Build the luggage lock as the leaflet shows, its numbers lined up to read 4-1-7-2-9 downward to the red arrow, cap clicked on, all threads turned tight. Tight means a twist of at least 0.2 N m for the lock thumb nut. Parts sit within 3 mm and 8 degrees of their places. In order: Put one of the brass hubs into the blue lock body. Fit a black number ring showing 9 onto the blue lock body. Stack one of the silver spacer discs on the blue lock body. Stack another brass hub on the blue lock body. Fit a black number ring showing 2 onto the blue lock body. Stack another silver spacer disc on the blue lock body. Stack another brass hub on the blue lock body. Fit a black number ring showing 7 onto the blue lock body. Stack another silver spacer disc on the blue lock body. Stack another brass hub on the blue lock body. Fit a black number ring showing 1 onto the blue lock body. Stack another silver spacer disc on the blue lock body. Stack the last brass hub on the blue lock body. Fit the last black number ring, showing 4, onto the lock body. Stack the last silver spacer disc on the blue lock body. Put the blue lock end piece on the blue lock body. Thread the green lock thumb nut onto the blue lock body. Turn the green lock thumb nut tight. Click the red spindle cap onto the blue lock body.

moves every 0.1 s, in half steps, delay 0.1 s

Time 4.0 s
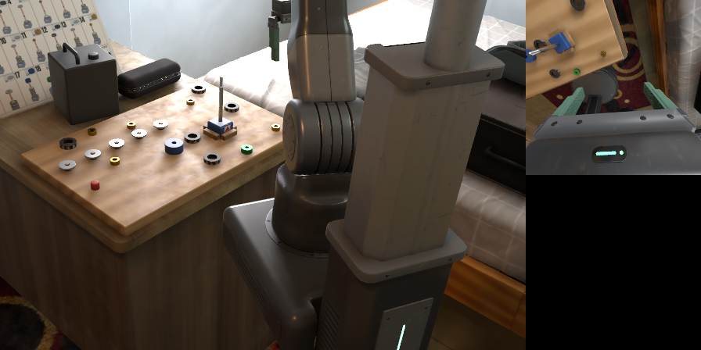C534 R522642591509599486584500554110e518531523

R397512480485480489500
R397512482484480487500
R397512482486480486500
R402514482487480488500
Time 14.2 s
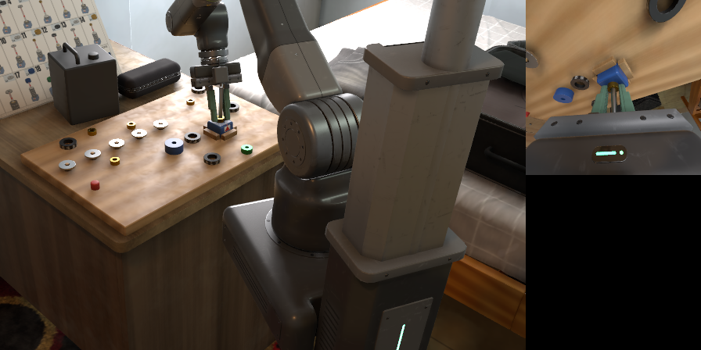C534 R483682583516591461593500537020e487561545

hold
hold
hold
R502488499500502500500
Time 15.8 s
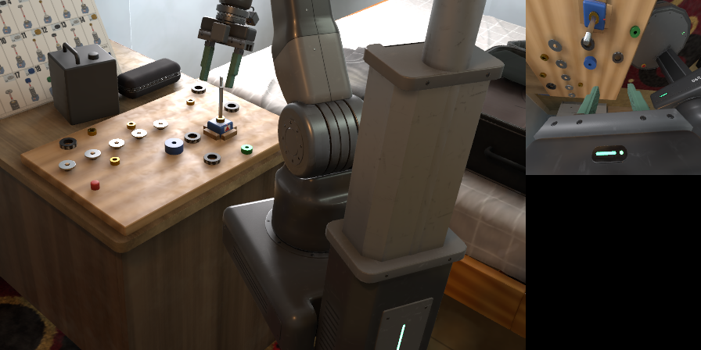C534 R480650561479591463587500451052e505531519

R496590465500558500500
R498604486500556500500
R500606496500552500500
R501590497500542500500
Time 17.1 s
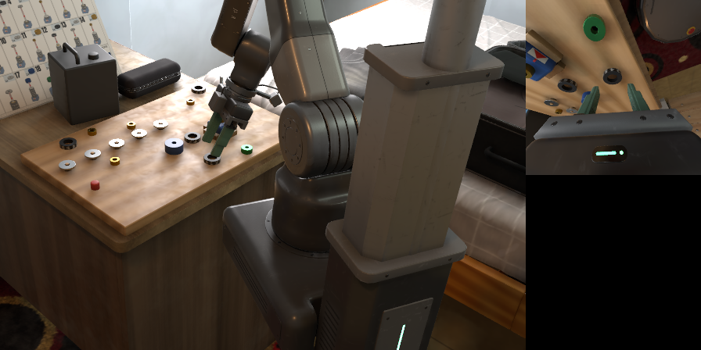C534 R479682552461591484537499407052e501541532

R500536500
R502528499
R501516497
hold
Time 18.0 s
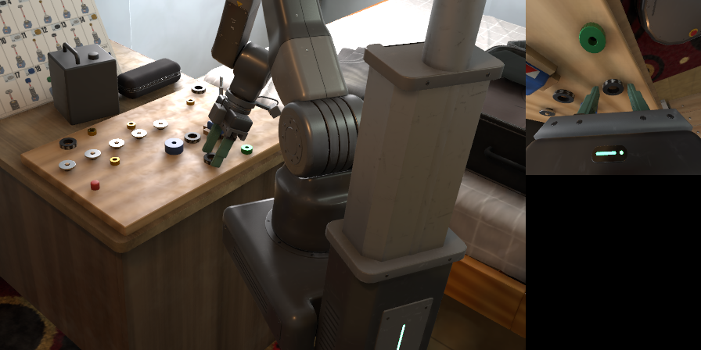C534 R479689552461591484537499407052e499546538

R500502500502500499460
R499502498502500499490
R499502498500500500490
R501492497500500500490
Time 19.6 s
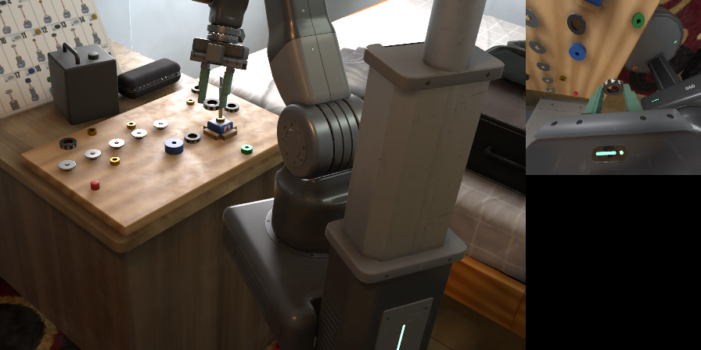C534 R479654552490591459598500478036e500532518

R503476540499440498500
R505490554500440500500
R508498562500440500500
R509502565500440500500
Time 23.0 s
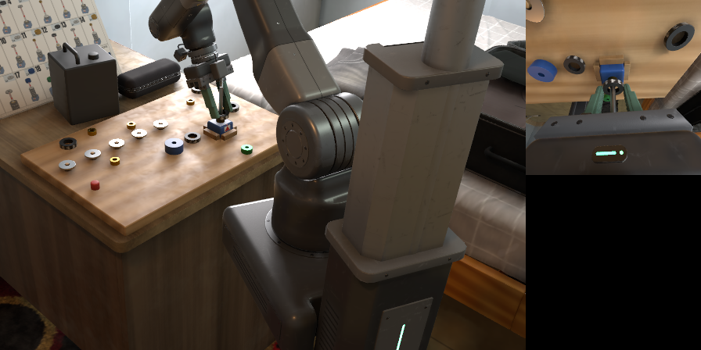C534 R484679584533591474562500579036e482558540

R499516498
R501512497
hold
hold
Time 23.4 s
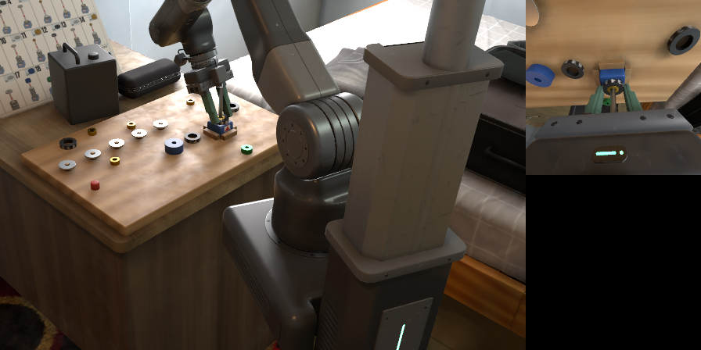C534 R484681584533591474562500579036e482559541

hold
R500500500500500500514
hold
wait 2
R499498498
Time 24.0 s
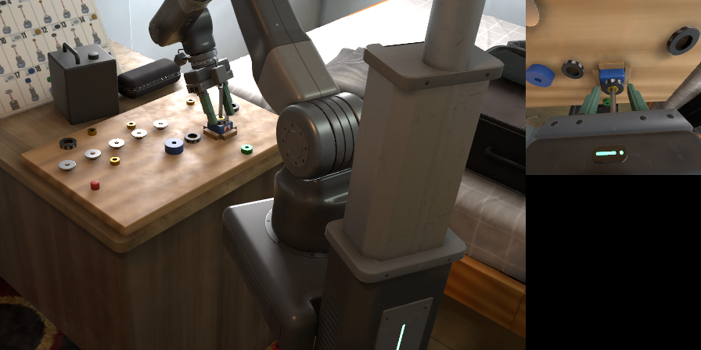C534 R484681584533591474562500579050e482559541

R494486502500508500500
R484472509500516500500
R470470521500532500500
R455478527500550500500
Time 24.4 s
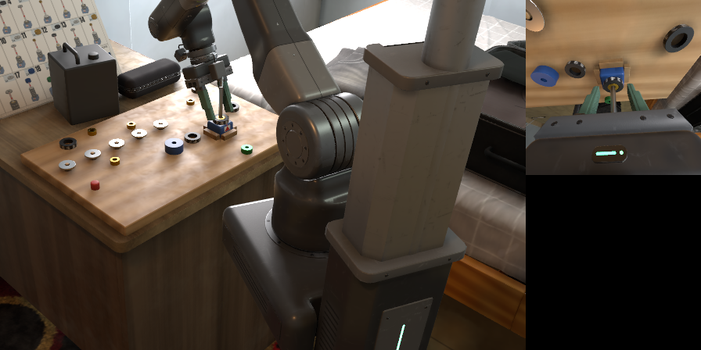C534 R482678585532591472566500575050e482559541

R446490522500558500500
R440500507500558500500
R437508493500558500500
R435514483500560500500
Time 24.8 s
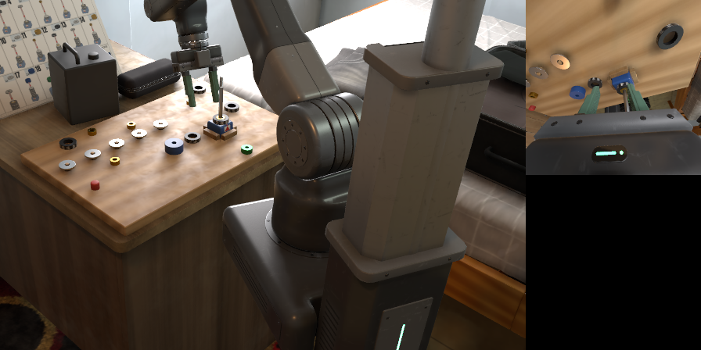C534 R471675589519591462590499543050e482563544

R434516482500560500500
R434518482501558502500
R437518483501556502500
R443514482501552502500
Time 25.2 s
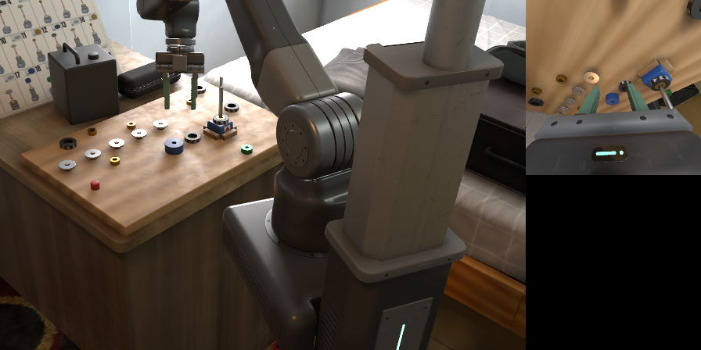C534 R457678586501591458600499501050e479565545

R457510485501540502500
R472506490500526500500
R485506495498514501500
hold
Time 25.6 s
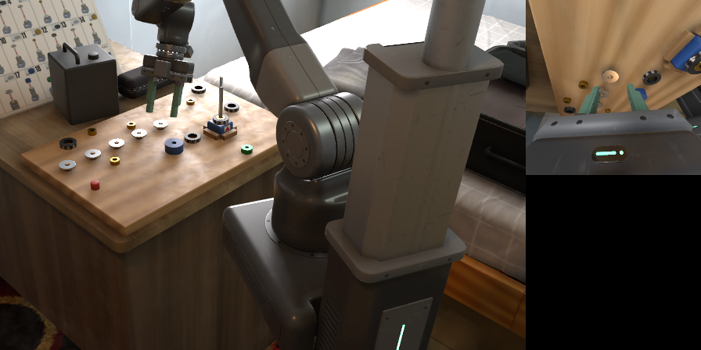C534 R447681584488591460596499471050e478565543

hold
hold
hold
R502518499
R502534499
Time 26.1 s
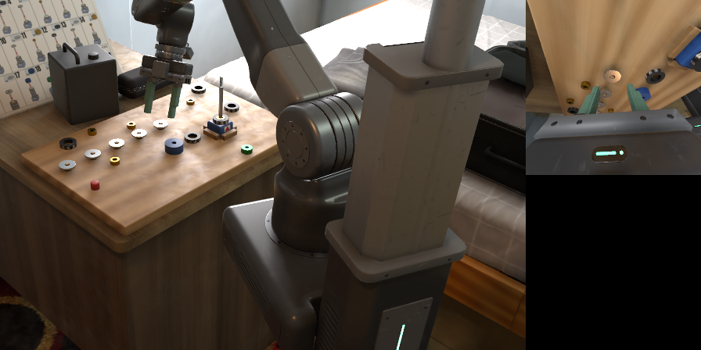C534 R446681584487590459595500468050e478565544

R500536500
R500526500
R501514497
hold
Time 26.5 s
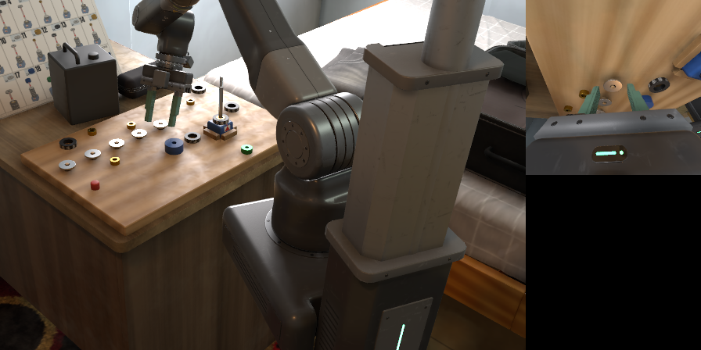C534 R446687584487590459595500469050e477569546

hold
hold
R500502500502500499460
R500502500502500499460
R499500498500500500460
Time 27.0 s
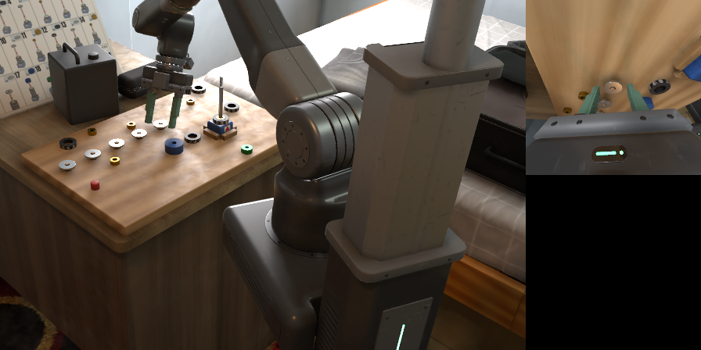C534 R447688584487591460595500469050e477570546

hold
R501500497500500500468
hold
R502492499
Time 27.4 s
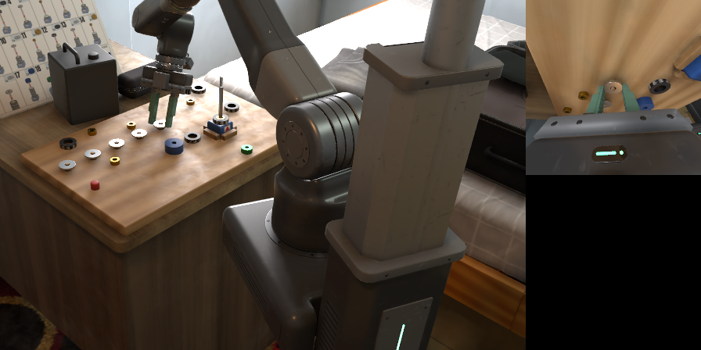C534 R447688584487591460595500469032e477569546

R502478499
R508458499
R519440499
R530424499
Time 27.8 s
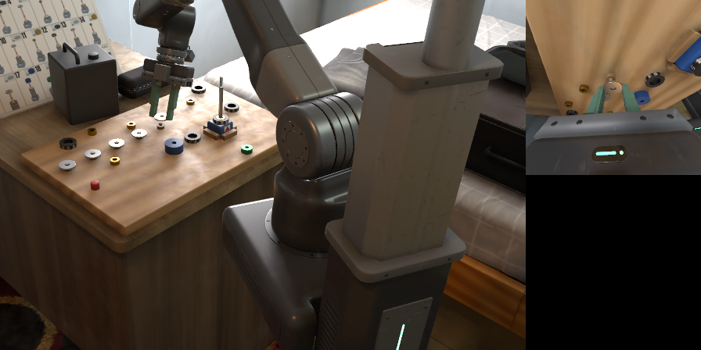C534 R448681584487591460595500469032e478566544

R536414498
R540408497
R542406498
R555416497
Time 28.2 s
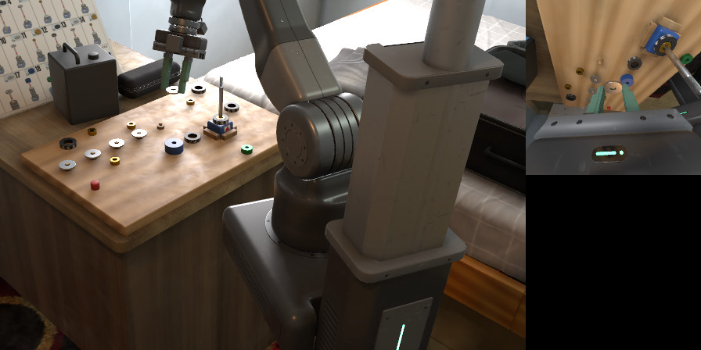C534 R457660583487591460595500468032e488551537

R573434498
R585460496
R589484496
R576496497
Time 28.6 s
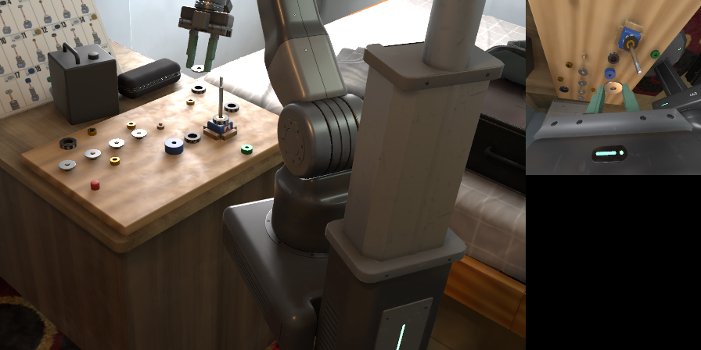C534 R471650583487591460595500468032e496544533

R556500499
R532502498
R512502497
hold
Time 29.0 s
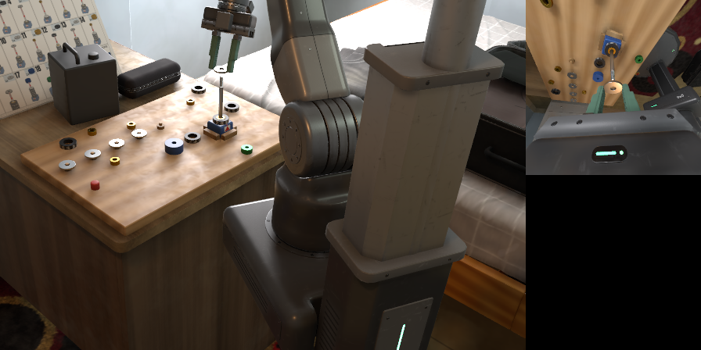C534 R482650583487591460595500469032e502541533

hold
hold
hold
R499514498
R499528498
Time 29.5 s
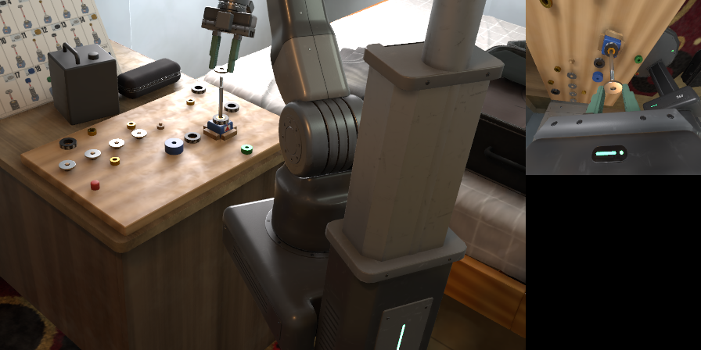C534 R482650583487591460595500469032e502541533

R500538500
R500544500
R501564497
R499582498
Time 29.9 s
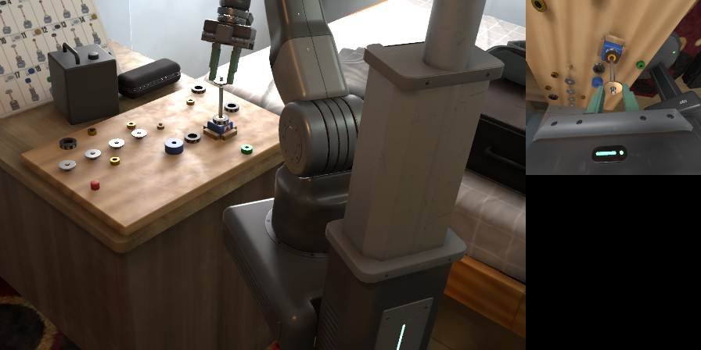C534 R482659583487591460595500469032e501545537

R499588498
R499580498
R501558497
R501536497
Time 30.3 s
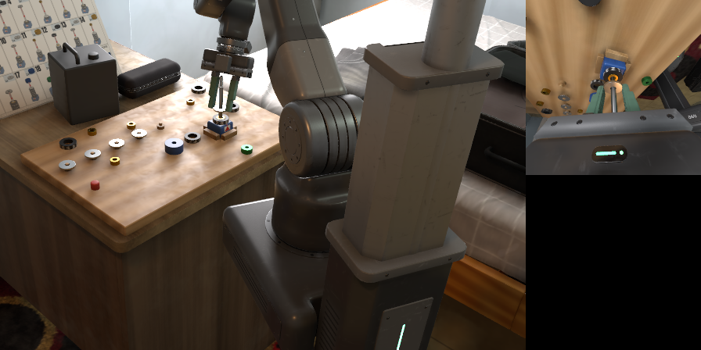C534 R482677583487590459595499469032e497555546

R499516498
R499506498
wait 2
R499502498500500500515
hold
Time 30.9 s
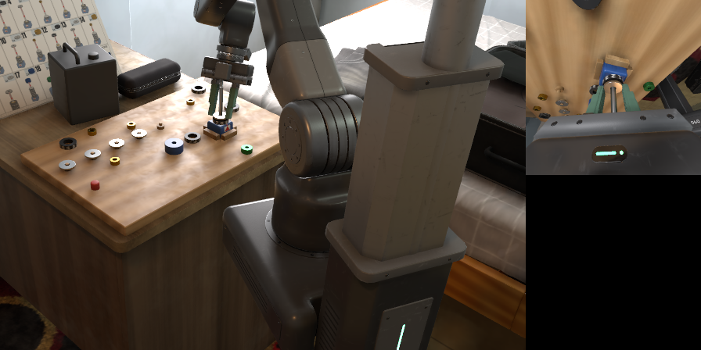C534 R482679583487591460595500469032e497556546

hold
hold
hold
hold
R501488497
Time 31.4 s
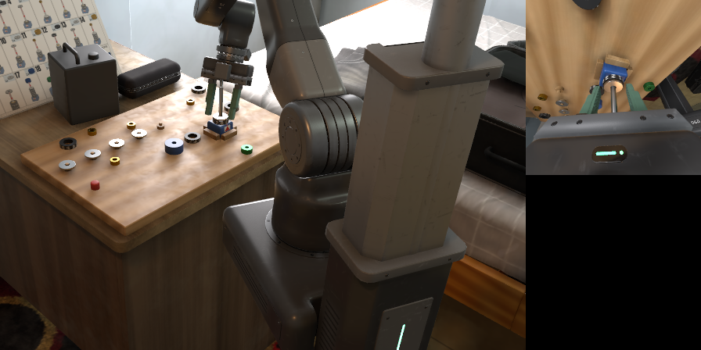C534 R482679583487591460595500469047e497556547

R502468499
R500444500
R499420498
R499406498
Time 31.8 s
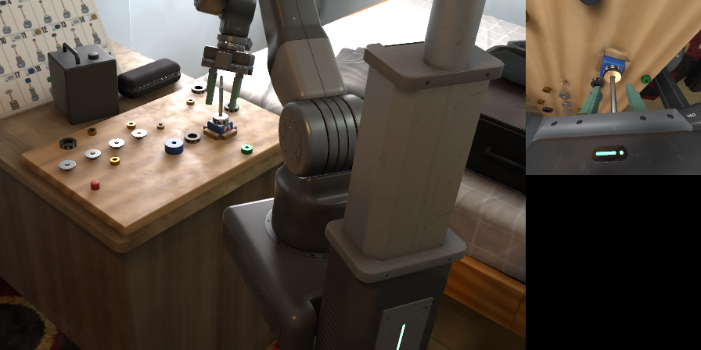C534 R482671583487591460595500468047e498553544

R499400498
R489414489500496500500
R470444474500488500500
R448486458500480500500
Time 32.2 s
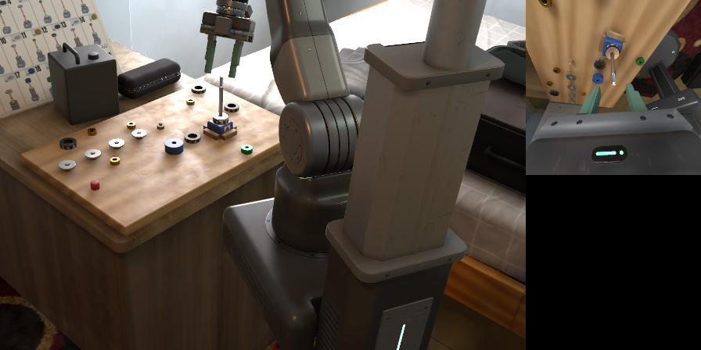C534 R480651582488591460596500471047e501542534

R436524449498476501500
R430546444498474501500
R428552445500474500500
R429550443500472500500
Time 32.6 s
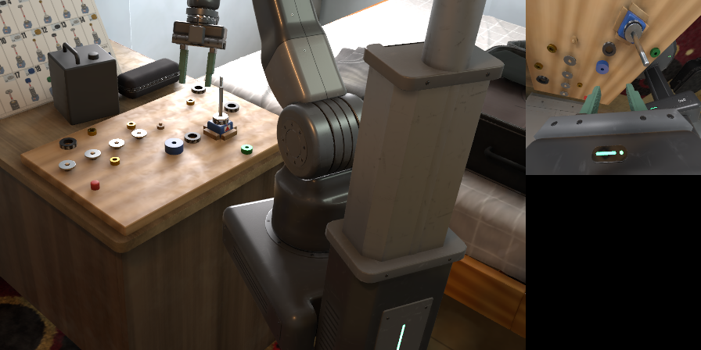C534 R466656571495590458599500488047e493542530

R429550443500472500500
R430550444500474500500
R430550444500474500500
R430550444501474502500
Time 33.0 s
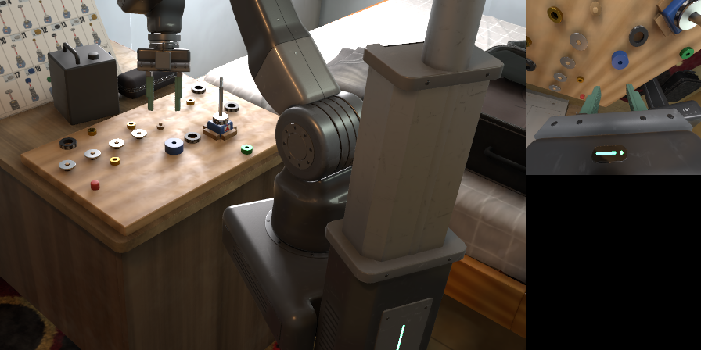C534 R451667560504590458600499509047e479547527

R430550444501474502500
R430548446501476502500
R436546449500476500500
R448538458500480500500
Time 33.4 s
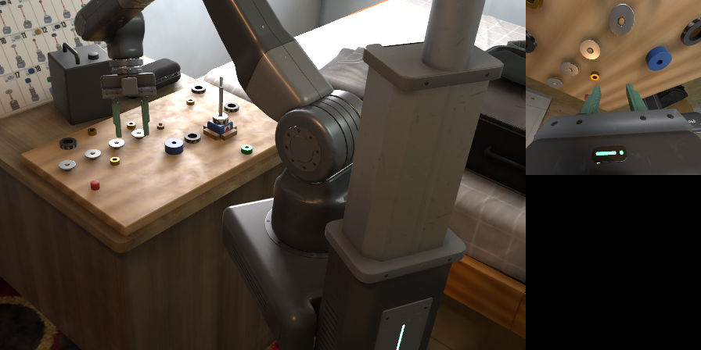C534 R435677548512591459596500528047e465555522

R464528471501486502500
R481516484501492502500
R493508492
hold
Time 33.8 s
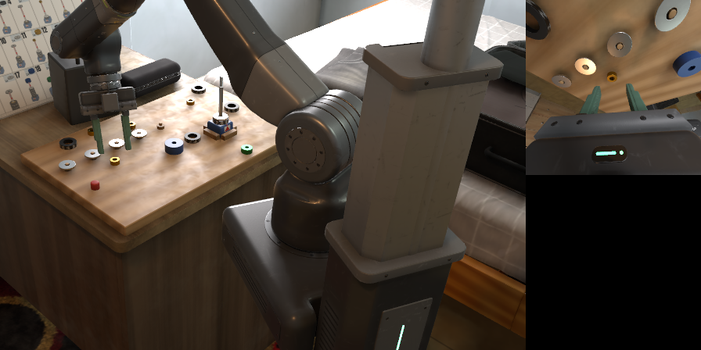C534 R428682543516591461593500537047e457560519

hold
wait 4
R503500501
hold
hold
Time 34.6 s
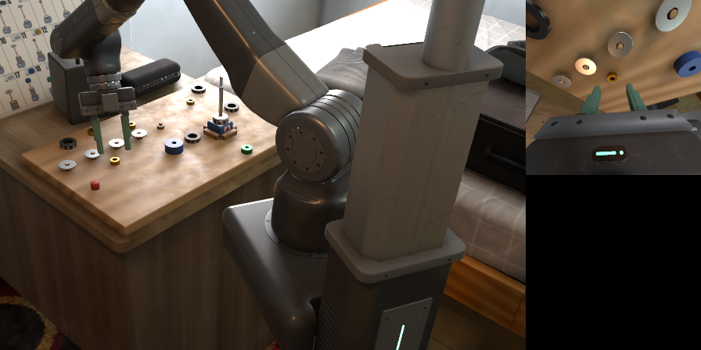C534 R428682543516591461593500537047e457560519

hold
R500518500500500500489
R501534502
R501536502
R502526499
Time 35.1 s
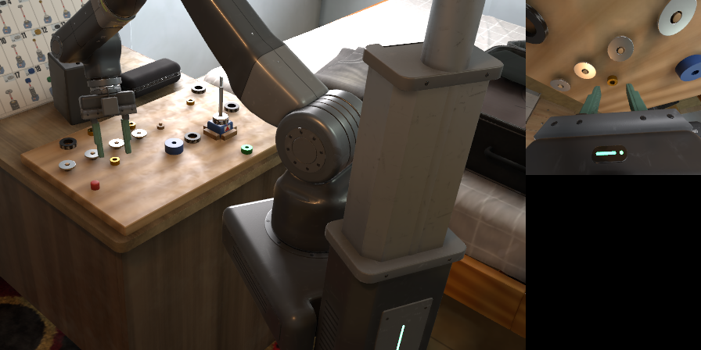C534 R428685543516591461593500537047e456562520

R502514499
hold
hold
hold
hold
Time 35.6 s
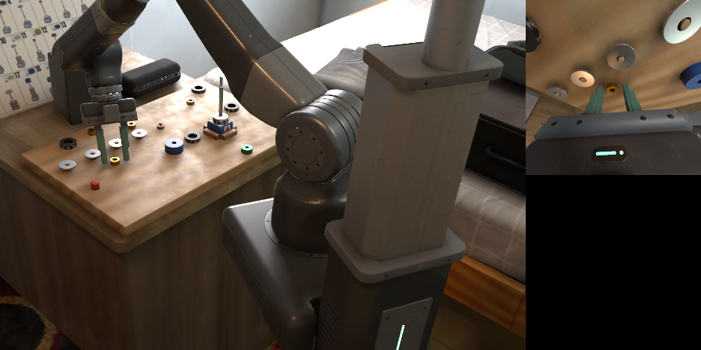C534 R428689543516591461593500537036e455564521

hold
R501502497500500500465
hold
hold
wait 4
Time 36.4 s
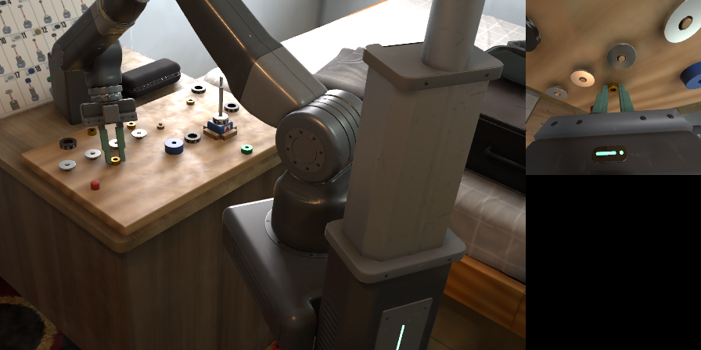C534 R428689543516591461593500537019e455564521

hold
R501492502
R503478501
R515466509
R536460524
R553454541
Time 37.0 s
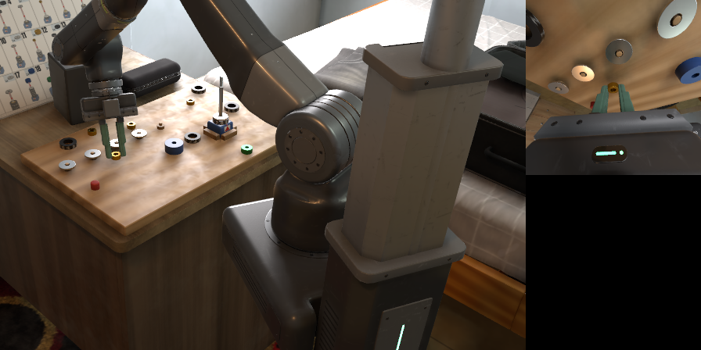C534 R430684545516591461593500537019e459560521

R563446548
R568444550
R570444549
R568444550
